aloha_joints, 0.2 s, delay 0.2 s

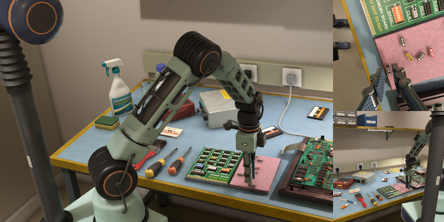R joints 30 41 23 103 -22 41 -97, 516 -102 880, 0 1 -100, 98 22 0, 18. Torso joints 378. Base. Camera -585 -769 1815, 65 60 -46, 63 -77 -10
[0.522, 0.717, 0.405, 1.792, -0.389, 0.712, -1.700, 0.13, 0.378, 0.000, 0.000, 0.000]

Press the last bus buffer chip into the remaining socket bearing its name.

[0.527, 0.729, 0.396, 1.788, -0.398, 0.703, -1.707, 0.13, 0.378, 0.000, 0.000, 0.000]
